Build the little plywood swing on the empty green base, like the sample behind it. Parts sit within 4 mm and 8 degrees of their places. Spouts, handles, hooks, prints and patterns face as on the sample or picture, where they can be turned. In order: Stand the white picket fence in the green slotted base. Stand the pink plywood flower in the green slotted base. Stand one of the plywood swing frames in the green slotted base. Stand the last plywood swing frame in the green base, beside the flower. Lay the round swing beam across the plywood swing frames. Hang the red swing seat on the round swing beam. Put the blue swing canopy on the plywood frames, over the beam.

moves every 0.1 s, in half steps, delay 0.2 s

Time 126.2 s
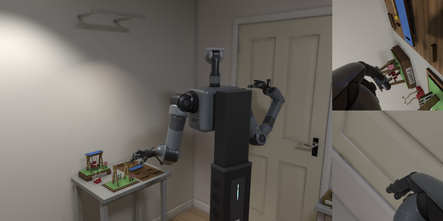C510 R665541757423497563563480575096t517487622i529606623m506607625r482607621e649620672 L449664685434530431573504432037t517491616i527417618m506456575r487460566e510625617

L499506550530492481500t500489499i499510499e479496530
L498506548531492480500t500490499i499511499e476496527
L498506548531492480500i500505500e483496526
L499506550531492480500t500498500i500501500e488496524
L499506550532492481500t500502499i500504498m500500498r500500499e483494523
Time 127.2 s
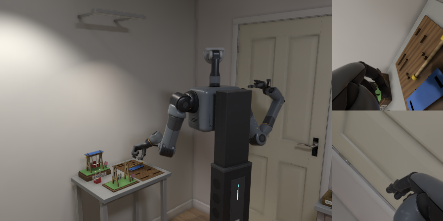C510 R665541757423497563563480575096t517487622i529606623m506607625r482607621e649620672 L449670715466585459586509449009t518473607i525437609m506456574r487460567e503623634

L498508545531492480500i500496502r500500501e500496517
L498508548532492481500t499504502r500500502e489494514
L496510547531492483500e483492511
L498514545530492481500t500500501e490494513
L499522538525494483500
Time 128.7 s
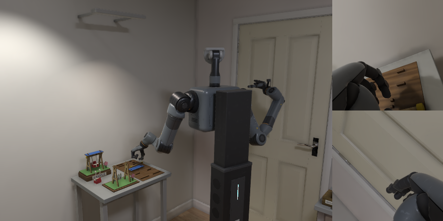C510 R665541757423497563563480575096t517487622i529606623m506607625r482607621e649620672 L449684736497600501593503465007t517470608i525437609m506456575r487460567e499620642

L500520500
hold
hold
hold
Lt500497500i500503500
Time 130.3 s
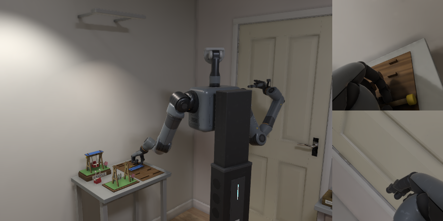C510 R665541757423497563563480575096t517487622i529606623m506607625r482607621e649620672 L449690737498600502593503464000t517465608i525446609m506456575r487460567e498620643

L499462493m500500497r500500497
L493452470500502500500m500500497r500500497
L487450445t501495499i500505497m500500497r500500497
L482454424501502499500m500500497r500500497
L479458413
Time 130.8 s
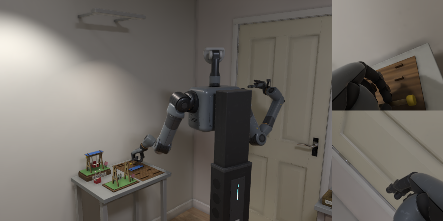C510 R665541757423497563563480575096t517487622i529606623m506607625r482607621e649620672 L448682732497600502593503464000t517463606i525447608m506456570r487460561e498621634

L479462410501502499500t501497499i500504498m500500497r500499498e495498411
L481462411500502497500e493492412
L481462411500502497500t501496499i499506497m500499498r500499499e498488414
L479462413501502499500e502482418
L478462411501502499500t501495498m500499498r500499499
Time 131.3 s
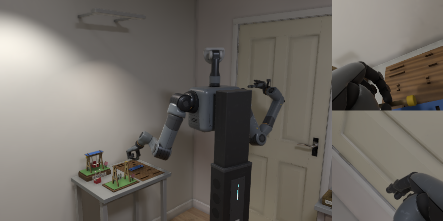C510 R664541757423497563562480575096t517487622i529606623m506607625r482607621e649620672 L443671709499600503593502462000t517463607i525446609m506456566r487459558e497620610

L479462410
L479462410501502499500
L481462411503502497500t501496499
L479462413
L479462413500502497500m500500501
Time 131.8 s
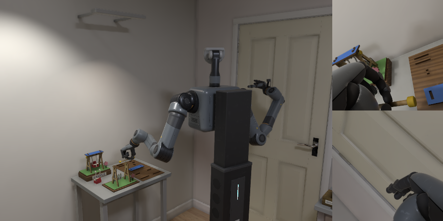C510 R665541757423497563563480575096t517487622i529606623m506607625r482607621e648620672 L438660684501600505592502460000t517463607i524447609m506455563r486458557e500613588

L481468417
L482478427501502499500t502495498i500506496e514458443
L488500449
L494518472
L497518489
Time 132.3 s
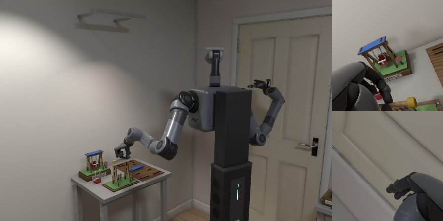C510 R665541757423497563563480575096t517487622i529606623m506607625r482607621e649620672 L433652664503600507591500459000t517463607i524447609m506455564r486458557e503604574

hold
hold
hold
L500502500507496496500t502494497i500508494m500500499
L500506500514492491500t502491496i499510493
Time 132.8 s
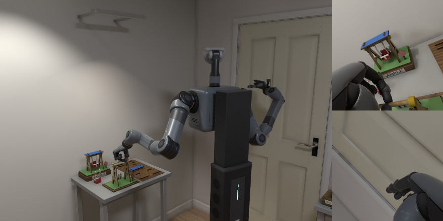C510 R665541757423497563563480575096t517487622i529606623m506607625r482607621e649620672 L433655660503600507591500459000t517463607i524447609m506455564r486458557e505603572

L500508500511492494500r500500499
L500510500t502490496i499511493
L501508501i499511492
L501504501
L501506501497500503500
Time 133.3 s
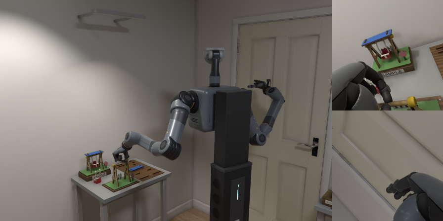C510 R665541757423497563563480575096t517487622i529606623m506607625r482607621e649620672 L433657660506599514593500463000t516462607i524447609m506455563r486458556e508604573

L501510501494500506500
L501514501494500506500
L500518500t502494498i499508494r500500501
L500518500499500501500t502498499i499505496m500501502r500500502
L500518500499500501500i500505497m500501504r500501503
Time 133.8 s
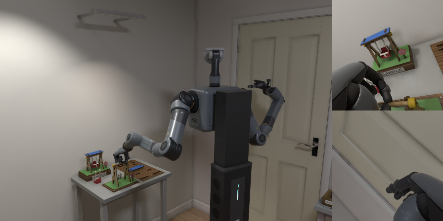C510 R665541757423497563563480575096t517487622i529606623m506607625r482607621e649620672 L433659661503599511593501463000t516462607i524447609m506455563r486458556e509606574

L500512500
Lt502496499m500500503r500501503
Lt502495498i500506496
Lt502494498r500500501
Li499507496
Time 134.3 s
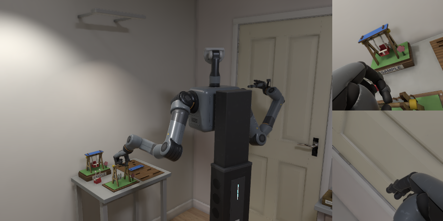C510 R665541757423497563563480575096t517487622i529606623m506607625r482607621e649620672 L433662661502599510593502463000t517463607i524448609m506456568r487459560e509606575

L499500499504494496500t502493497i499507495m500500499r500500499
L497502497507486493500
L497506497t502492497i499509494m500500498r500499498
L499512499
L500516500t503491496m500500498r500499498
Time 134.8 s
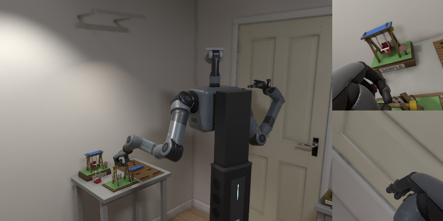C510 R665541757423497563563480575096t517487622i529606623m506607625r482607621e649620672 L433663660504599513595500469000t517463607i524448609m506456567r487459560e510608576

L500518500t503491496i499510493
Lt503494498i499508495
L501508499t503497500i500505497
Lt502498500m500500502r500501502
hold
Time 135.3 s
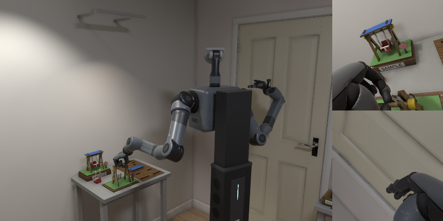C510 R665541757423497563563480575096t517487622i529606624m506607625r482607621e649620672 L433665660504599514595500469000t517463607i524448608m506456565r487458558e511608576

Li500503498m500500502
L500504500t501499500i500501500m500500499r500500499
L500502500t500501500i500499500m500500498r500499498
L500500500i500499500
Lt500502500i500498500
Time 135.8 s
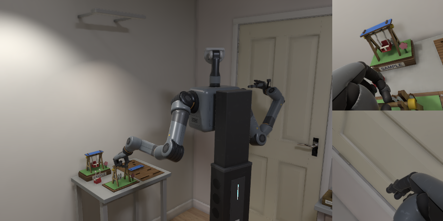C510 R665541757423497563563480575096t517487622i529606623m506607625r482607621e649620672 L433665660504599513595500469000t517463607i524447609m506456566r487458559e511608576

Lt500503500i500497500
L500502500501502499500t501506500i501492500m500500502r500501501
L500500500503512497500t500511500i501487500m500501505r500501505
L500500497504526499500t500508500m500500506r500502506
L500502497506532497500t500505501m500500506r500501506
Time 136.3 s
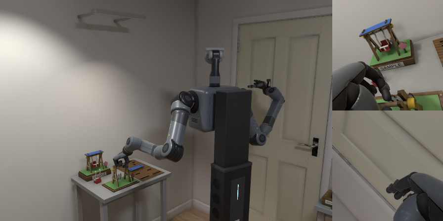C510 R665541757423497563563480575096t517487622i529606623m506607625r482607621e649620672 L433665660505599514595499467003t517468607i525441608m506456566r487458558e511608576

L500502497504532496500m500500505r500501504
L501500499507532496500r500500503e452446472
L503502500507532496500m500500502
L501502499504532496500
L501502499504530496500
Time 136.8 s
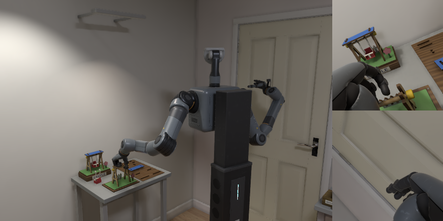C510 R665541757423497563563480575096t517487622i529606623m506607625r482607621e649620672 L433665660513598516581499441014t517475608i526432609m506457574r487460566e501597569

L503504497504518499500
L503506494
L504508496
L504510496
L503512497m500500501
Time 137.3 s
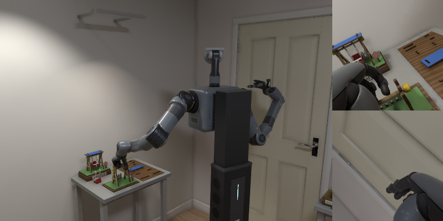C510 R664541757423497563563480575096t517487622i529606623m506607625r482607621e649620672 L434666659517597516570500428014t517475608i526432609m506456574r487460566e491586566

L503516497
L503520494m500500502
L503522494m500500503
L504522493499500496500
L504518493
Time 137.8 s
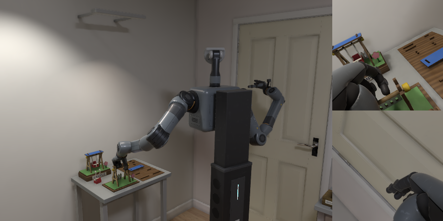C510 R665541757423497563563480575096t517487622i529606623m506607625r482607621e648620672 L434667659516597517569501428014t517475608i526432609m506456572r487460566e492587567

L501510496m500500505r500500501
L500498500
L497492503m500500505
L494488506m500499504
L494478506
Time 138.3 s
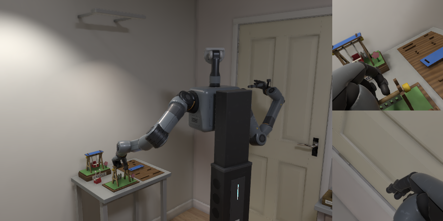C510 R665541757423497563563480575096t517487622i529606623m506607625r482607621e649620672 L434666659517597516569499428014t517475608i526432609m506456576r487460567e491586566

L499470504m500500499
L501462501m500500497
L500460500
L500474500
hold
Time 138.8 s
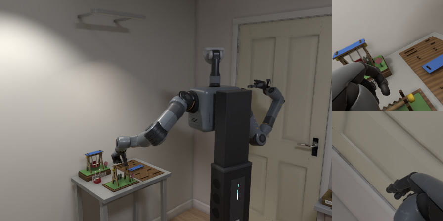C510 R665541757423497563563480575096t517487622i529606624m506607625r482607621e649620672 L433658660518597516570499428014t517475608i526432609m506456576r487460567e490583565

hold
hold
L484492502499494501500
L465486505496488504500
L439492510490480507500
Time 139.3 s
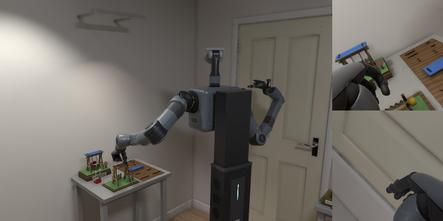C510 R665541757423497563563480575096t517487622i529606623m506607625r482607621e649620672 L432656660517597516571499429014t517475608i526432609m506456575r487460567e490582565

L417504516487474510500
L404508521486470511500
L401510518486468511500
L403510517487468513500
L411512516487472513500
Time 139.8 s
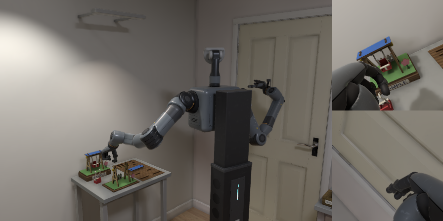C510 R664541757423497563563480575096t517487622i529606623m506607625r482607621e649620672 L409656664506600508586499448014t517475608i526432609m506456575r487460567e482592577

L436526513489480509500
L463536509494488506500
L483528503497494503500
hold
hold
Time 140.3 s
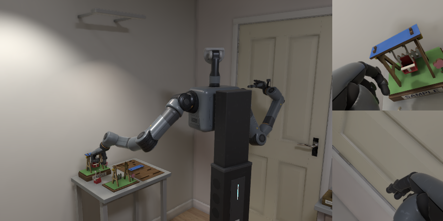C510 R664541757423497563563480575096t517487622i529606623m506607625r482607621e649620672 L394663666499600501593501463014t517475608i526432609m506456575r487460567e477600591

hold
L500524500501502501500
L500546500
L500550500
L499536501
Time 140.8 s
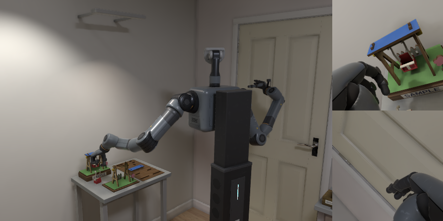C510 R665541757423497563563480575096t517487622i529606623m506607625r482607621e649620672 L394668666499600501593502462014t517475608i526432609m506456575r487460567e478602592

L501520501
L500504500500502503500
hold
L501500499500500500500
L500500500t501497500i500502501
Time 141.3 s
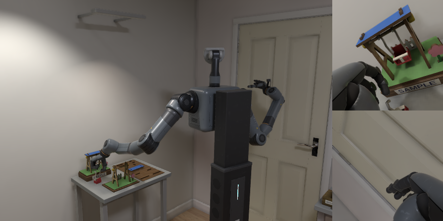C510 R665541757423497563563480575096t517487622i529606623m506607625r482607621e649620672 L394672666497600501592503461014t517475608i526432609m506456575r487460567e479603594

Lt500495500i499504501
Li499505500
L499500499i500505500
Li499506500
Lt500499500
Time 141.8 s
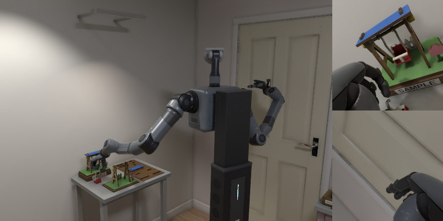C510 R665541757423497563563480575096t517487622i529606623m506607625r482607621e649620672 L394673666498600501592502462008t517471608i525436609m506456575r487460567e479603594

Lt500498500i499505500
Lt500497500i499506500
Lt500499500i500503500
Lt501499498i500502498r500500499
Lt501498498i500502497m500500497r500500497
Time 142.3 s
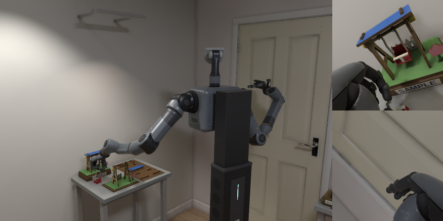C510 R665541757423497563563480575096t517487622i529606623m506607625r482607621e649620672 L394672666498600501592503462003t517469609i525443610m506456575r487460567e479603594

L500498500t501495498i500504498
L503482500499504499500m500500497r500500497
L503466500499510499500m500500497r500500497e487474479
L506466500500520500500m500500497r500500497e483464472
L510474498500530500500
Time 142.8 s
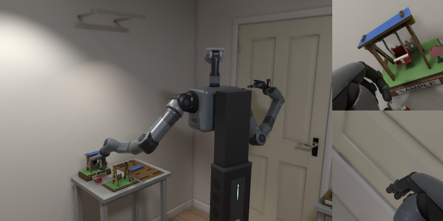C510 R664541757423497563563480575096t517487622i529606623m506607625r482607621e649620672 L394670666498600500592502460003t517469608i525443610m506456572r487460564e479603593

L511482497500536500500m500500497r500499498
L511486497500538500500
L510490498500536500500
L510490498501536499500
L510490498501538499500
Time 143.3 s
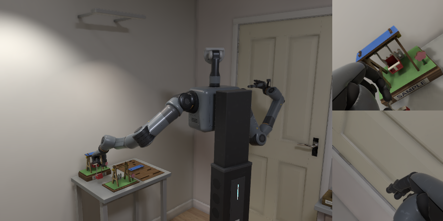C510 R664541757423497563563480575096t517487622i529606623m506607625r482607621e649620672 L397664666498600501573502432003t517469608i525443610m506456567r487459560e473589585

L510490498499538499500
L510492498499536499500
L511492497500536500500
L511492497500536500500
L511492497500536500500
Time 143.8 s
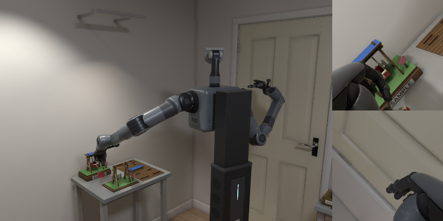C510 R664541757423497563563480575096t517487622i529606623m506607625r482607621e649620672 L399662665499600501549501413003t517469608i525443610m506456567r487459560e466577584

L511492500500536500500
L511494500499536499500
L511494500499538499500
L510494498500538500500
L510494498500538500500
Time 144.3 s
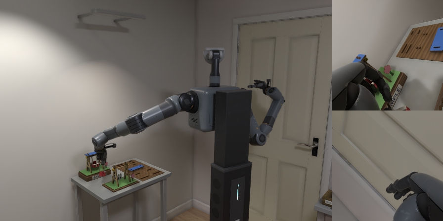C510 R665541757423497563563480575096t517487622i529606623m506607625r482607621e649620672 L402660665499600501517501401003t517469608i525443610m506456567r487459560e465575586

L511494497500536500500
L511494500500536500500
L511494500499536499500
L510496498499536499500e488502524
L511496497499538501500
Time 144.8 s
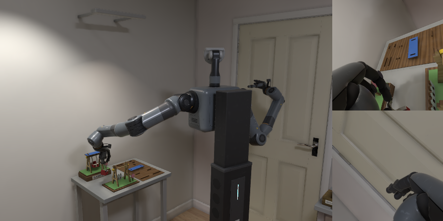C510 R665541757423497563563480575096t517487622i529606623m506607625r482607621e649620672 L405658664499600502482501402003t517469608i525443610m506456567r487459560e464579590

L510494498499536501500
L510496498499536499500
L511496497499536499500
L510496498500536500500
L510498498500536500500
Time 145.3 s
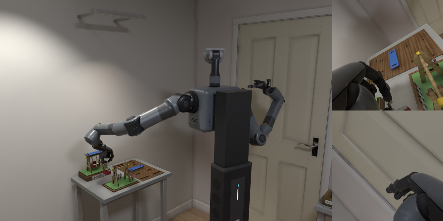C510 R665541757423497563563480575096t517487622i529606623m506607625r482607621e649620672 L408657664500600501449501414003t517469608i525443610m506456567r487459560e461580596

L510498498500536500500
L510496498499536501500
L513496498497536500500
L513496498499536499500
L510498498500536500500
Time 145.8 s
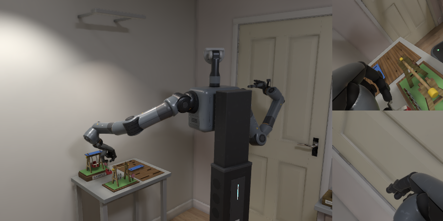C510 R664541757423497563563480575096t517487622i529606624m506607625r482607621e649620672 L411656664500600501423500436003t517469608i525443610m506456567r487459560e459581603

L510498498500536500500
L511498497499536501500
L511498500499536501500
L511500500499536499500
L510498498499536499500
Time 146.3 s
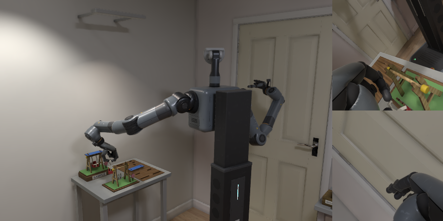C510 R664541757423497563563480575096t517487622i529606624m506607625r482607621e649620672 L414656663500600501406500466003t517469608i525443610m506456567r487459560e457582608

L510500498499536501500
L511500500499538501500e496494513
L511500500500538500500
L511500497500536500500
L513502498500536500500
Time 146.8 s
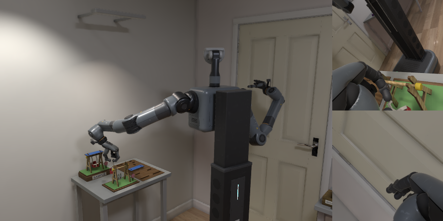C510 R665541757423497563563480575096t517487622i529606623m506607625r482607621e649620672 L417655663500600500400500504003t517469608i525443610m506456567r487459560e456581614

L511502497499536501500
L511502497499536501500
L516504496499536499500e496488501
L517506494499534499500e494482497
L518512487500524500500e498490487
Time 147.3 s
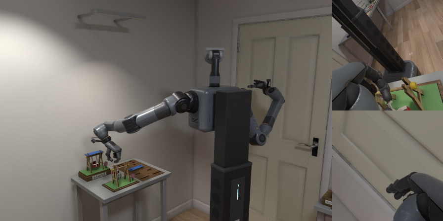C510 R665541757423497563563480575096t517487622i529606623m506607625r482607621e649620672 L421656662500600500408500538003t517469608i525443610m506456567r487459560e455581615

L521520481500516500500e503496480
L515514484
hold
hold
hold
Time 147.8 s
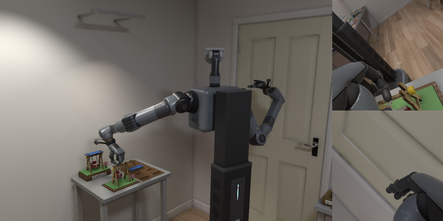C510 R665541757423497563563480575096t517487622i529606623m506607625r482607621e649620672 L425659659500600499414500550003t517469608i525443610m506456567r487459560e455579612

Lt501497499i500505497r500500499
L500500500501502499500
L503500497501510496500
L508500494503514491500
L511502491501510493500
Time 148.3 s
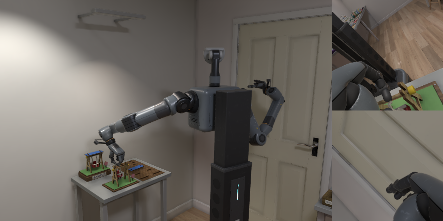C510 R665541757423497563563480575096t517487622i529606623m506607625r482607621e649620672 L425659659501600500415501553003t517470608i525444609m506456567r487459559e455579612

L513504487
L513506487
L510506490
L506508494
L501510496
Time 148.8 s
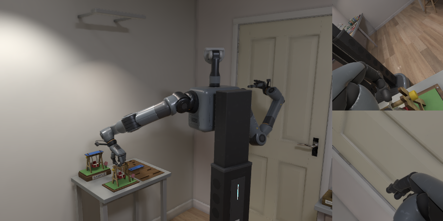C510 R665541757423497563563480575096t517487622i529606623m506607625r482607621e649620672 L428660656504600500418503557003t517470608i525444609m506456567r487459559e456579609

L501508499
L500508500
L500506500
L500504500
L500504500
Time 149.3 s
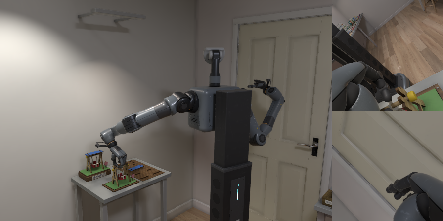C510 R665541757423497563563480575096t517487622i529606623m506607625r482607621e649620672 L429663655504600500418504557003t517470608i525444609m506456567r487459559e456580609

hold
hold
Lt500496499i500502499
Lt500499500i500501500
Lt500501500i500499500
